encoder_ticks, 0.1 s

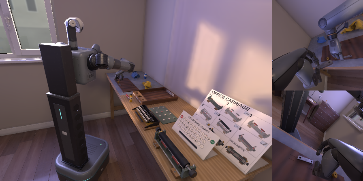R joints 61 41 -57 72 109 -86 -88, 578 -120 53, 0 -1 -100, -57 82 -1, 8, tips 18 29 107, 25 64 109, 6 44 75, -13 40 67. L joints 79 61 -73 130 56 -73 75, 524 23 231, 0 1 -100, -96 28 0, 0, tips 17 -34 107, 25 -57 109, 6 -45 64, -13 -42 57. Torso joints 638. Base. Camera -821 -813 630, 86 29 -41, 34 -94 5
2744,2517,1394,2864,3284,1068,1049,8,18,29,107,25,64,109,6,44,75,-13,40,67,2950,2745,1217,3524,2682,1215,2901,0,17,-34,107,25,-57,109,6,-45,64,-13,-42,57,638,0,0,2048

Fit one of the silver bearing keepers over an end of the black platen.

2740,2512,1392,2860,3280,1071,1045,9,18,29,107,26,64,110,6,44,75,-13,41,67,2950,2745,1217,3523,2683,1215,2901,0,19,-45,101,24,-46,102,6,-45,64,-13,-42,57,638,0,0,2048
